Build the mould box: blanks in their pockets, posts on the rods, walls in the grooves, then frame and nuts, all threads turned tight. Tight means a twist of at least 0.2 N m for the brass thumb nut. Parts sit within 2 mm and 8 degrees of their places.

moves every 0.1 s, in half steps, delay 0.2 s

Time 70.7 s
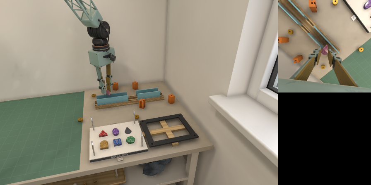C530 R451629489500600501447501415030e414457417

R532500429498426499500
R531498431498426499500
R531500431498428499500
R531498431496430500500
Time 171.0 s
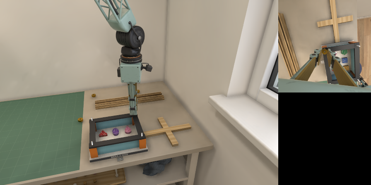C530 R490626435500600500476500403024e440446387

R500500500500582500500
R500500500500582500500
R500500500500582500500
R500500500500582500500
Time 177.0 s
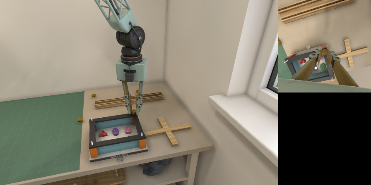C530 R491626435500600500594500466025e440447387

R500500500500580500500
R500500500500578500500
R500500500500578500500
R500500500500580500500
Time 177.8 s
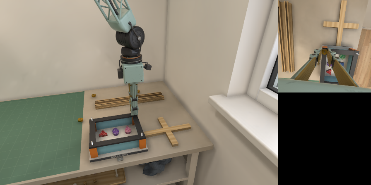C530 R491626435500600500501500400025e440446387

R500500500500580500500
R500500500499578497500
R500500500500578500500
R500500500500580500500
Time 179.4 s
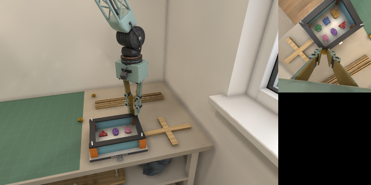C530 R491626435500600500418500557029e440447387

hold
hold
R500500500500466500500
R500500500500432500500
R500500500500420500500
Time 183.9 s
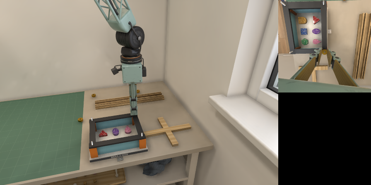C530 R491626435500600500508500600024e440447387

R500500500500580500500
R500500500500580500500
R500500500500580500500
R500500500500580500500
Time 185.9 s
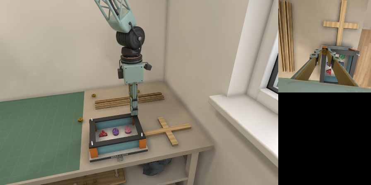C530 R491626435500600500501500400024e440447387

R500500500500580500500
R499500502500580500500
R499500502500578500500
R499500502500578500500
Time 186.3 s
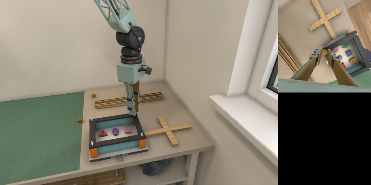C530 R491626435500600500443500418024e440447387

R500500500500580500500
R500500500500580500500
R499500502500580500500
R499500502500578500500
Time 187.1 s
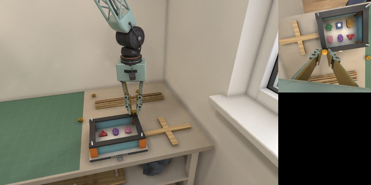C530 R491626435500600500403500524024e440447387

R499500502500532500510
R499500502500516500509
hold
hold
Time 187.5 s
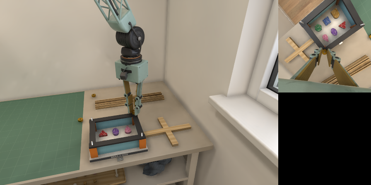C530 R491626435500600500418500557026e440447387

hold
hold
R501500498500466500500
R501500498500430500500
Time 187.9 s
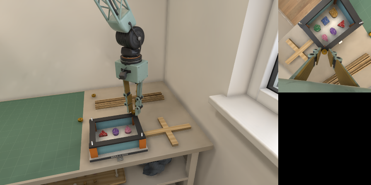C530 R491626435500600500418500558033e440447387

R500500500500418500500
R500500500500420500500
R500500500500420500500
R500500500500420500500
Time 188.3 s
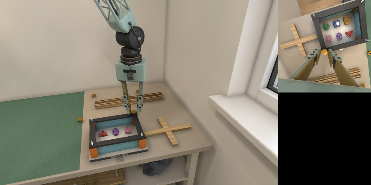C530 R491627435500600500400500505033e440447387

R500500500499420502500
R500500500499420502500
R500500500500420500500
R500500500500420500500
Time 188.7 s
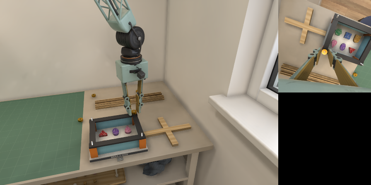C530 R491627435500600500416500446033e440447387

R500500500500420500500
R502500501500420500500
R500500500500420500500
R500500500500420500500
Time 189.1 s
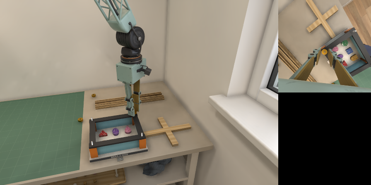C530 R491627435500600500462500407033e440447387

R500500500500420500500
R500500500500420500500
R500500500500420500500
R500500500500420500500
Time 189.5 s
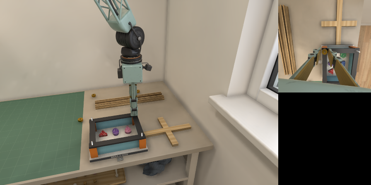C530 R491626435500600500523500403033e440447387

R500500500500420500500
R500500500499420502500
R500500500499420502500
R500500500500420500500
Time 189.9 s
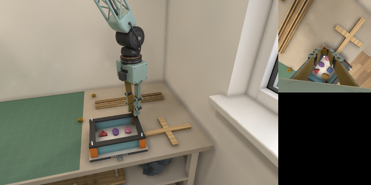C530 R491626435500600500575500433033e440447387

R500500500500420500500
R500500500500420500500
R500500500500420500500
R500498500500420500500
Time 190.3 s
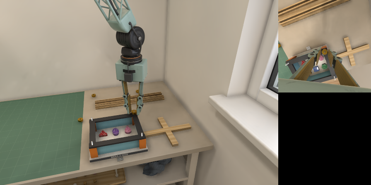C530 R491627435500600500599500489033e440447387

R500500500500420500500
R500500500502420501500
R500500500502420501500
R500500500500420500500
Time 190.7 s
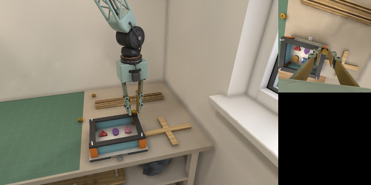C530 R491627435500600500588500548033e440447387

R500500500500420500500
R500500500500420500500
R500500500500420500500
R500500500500420500500
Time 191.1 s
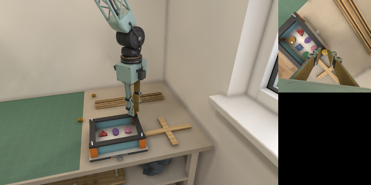C530 R491626435500600500544500590033e440447387

R500500500500422500500
R500500500500440500500
R500500500500464500467
R500500500500494500500
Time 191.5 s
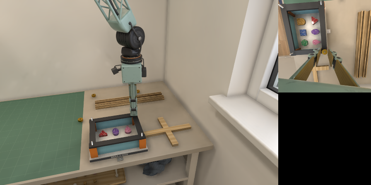C530 R491626435500600500490500599033e440447387

R500500500500518500500
R500500500500546500500
R500500500500570500500
R500500500500580500500
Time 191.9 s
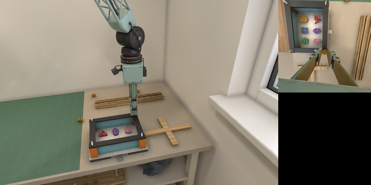C530 R491626435500600500501500600024e440447387

R500500500500580500500
R500500500500580500500
R500500500500578500500
R500500500500578500500
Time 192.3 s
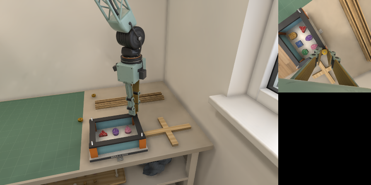C530 R491626435500600500558500581024e440447387

R500500500500580500500
R500500500500580500500
R500500500500580500500
R500500500500580500500
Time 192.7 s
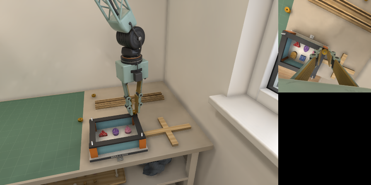C530 R491626435500600500594500534024e440447387

R500500500500580500500
R500500500500578500500
R500500500500578500500
R500500500500580500500
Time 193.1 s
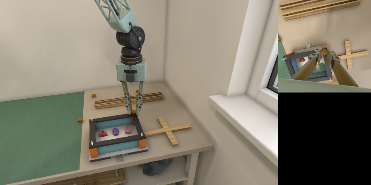C530 R491626435500600500597500474024e440447387

R500500500498580499500
R500500500498580499500
R500500500500580500500
R500500500500578500500
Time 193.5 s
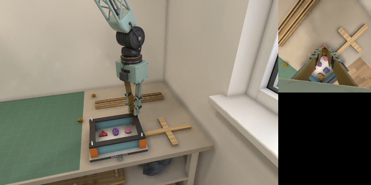C530 R491626435500600500564500423024e440447387

R500500500500578500500
R500500500500580500500
R500500500500580500500
R500500500500580500500
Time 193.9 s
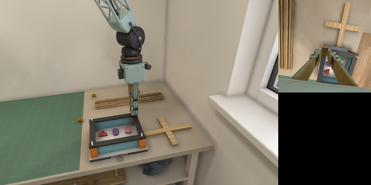C530 R491627435500600500509500400024e440447387

R500500500500580500500
R500500500500578500500
R500500500500580500500
R499500502500580500500
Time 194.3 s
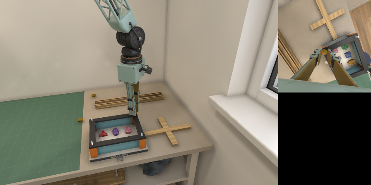C530 R491627435500600500450500413024e440447387

R499500502500578500500
R499500502500578500500
R500500500500580500500
R500500500500580500500
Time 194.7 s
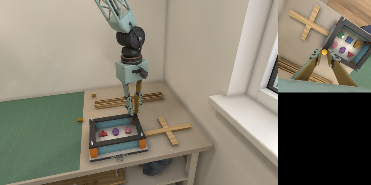C530 R491627435500600500410500457024e440447387

R499500502500580500500
R499500502500580500500
R499500502500578500500
R499500502500574500500
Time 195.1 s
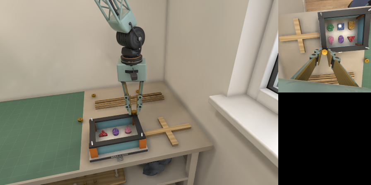C530 R491627435500600500401500517024e440447387

R499500502500556500500
R500500500500532500510
R500500500500514500509
hold
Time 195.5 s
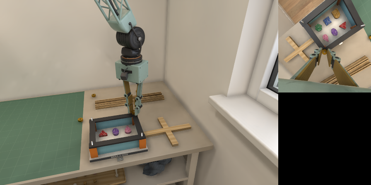C530 R491627435500600500417500556024e440447387

hold
hold
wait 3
R500500500500466500500
R500500500500430500500
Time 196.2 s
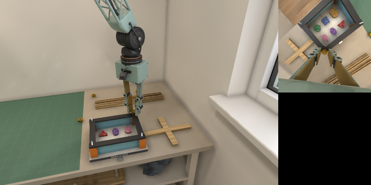C530 R491627435500600500418500557033e440447387

R500500500500418500500
R500500500500418500500
R500500500500420500500
R500500500500420500500
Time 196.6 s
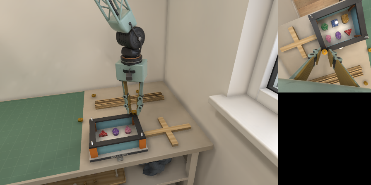C530 R491627435500600500401500512033e440447387

R500500500500418500500
R500500500500418500500
R500500500500420500500
R500500500500420500500
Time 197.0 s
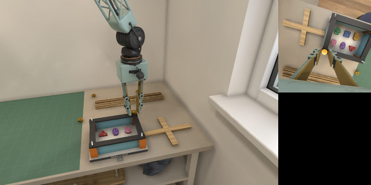C530 R491627435500600500413500451033e440447387

R500500500500418500500
R500500500500418500500
R500500500500420500500
R500500500500420500500
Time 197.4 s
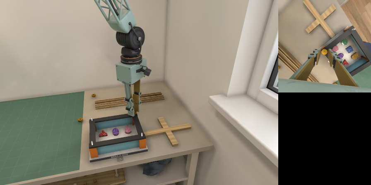C530 R491627435500600500457500410033e440447387

R500500500500418500500
R500500500500418500500
R500500500500420500500
R500500500500420500500
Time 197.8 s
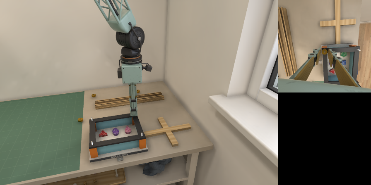C530 R491627435500600500518500402033e440447387

R500500500500418500500
R500500500500418500500
R500500500500420500500
R500500500500420500500
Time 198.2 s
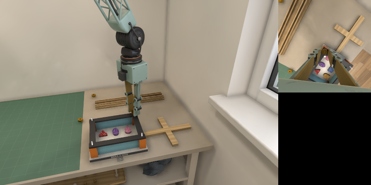C530 R491627435500600500572500431033e440447387

R500500500500418500500
R500500500500418500500
R500500500500420500500
R500500500500420500500
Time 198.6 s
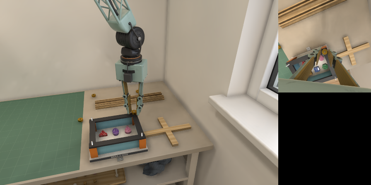C530 R491627435500600500599500486033e440447387

R500500500500420500500
R500500500500418500500
R500500500500418500500
R500500500500418500500
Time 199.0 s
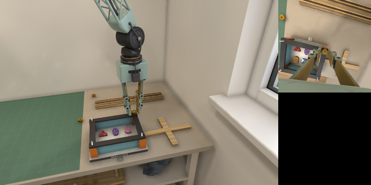C530 R491627435500600500589500546033e440447387

R500500500500420500500
R500500500500420500500
R500500500500420500500
R500500500500418500500
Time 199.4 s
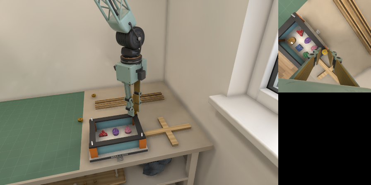C530 R491627435500600500545500589033e440447387

R500500500500418500500
R500500500500420500500
R500500500500434500500
R500500500500456500467
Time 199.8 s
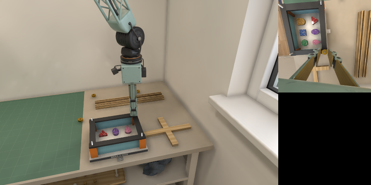C530 R491627435500600500485500599033e440447387

R500500500500484500500
R500500500500510500500
R500500500500538500500
R500500500500564500500
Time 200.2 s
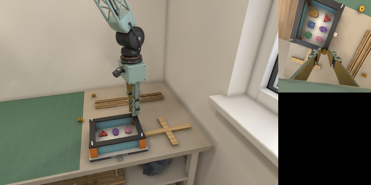C530 R491627435500600500460500592026e440447387

R500500500500578500500
R500500500500580500500
R500500500500578500500
R500500500500580500500
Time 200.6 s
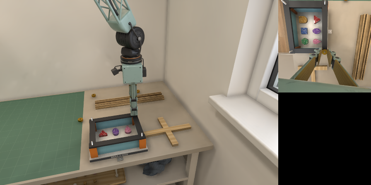C530 R491627435500600500508500600025e440447387

R500500500500580500500
R500500500500578500500
R500500500500580500500
R500500500500580500500
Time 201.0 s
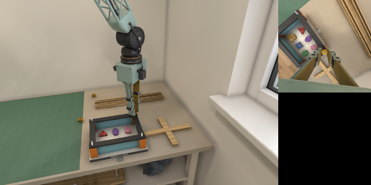C530 R491627435500600500563500578025e440447387

R500500500500580500500
R500500500500580500500
R500500500500580500500
R500500500500580500500
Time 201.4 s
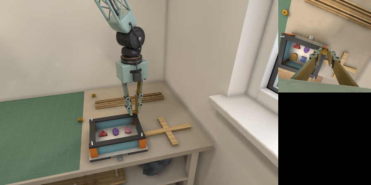C530 R491627435500600500596500527025e440447387

R500500500500578500500
R500500500500578500500
R500500500500580500500
R500500500500580500500
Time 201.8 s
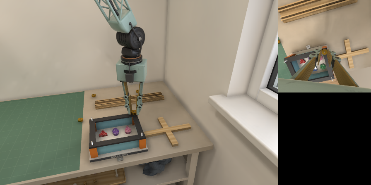C530 R491627435500600500595500468025e440447387

R500500500500578500500
R500500500500580500500
R500500500498580499500
R500500500498580499500
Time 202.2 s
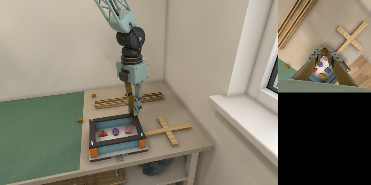C530 R491627435500600500559500419025e440447387

R500500500500580500500
R500500500502580501500
R500500500502580501500
R500500500500582500500
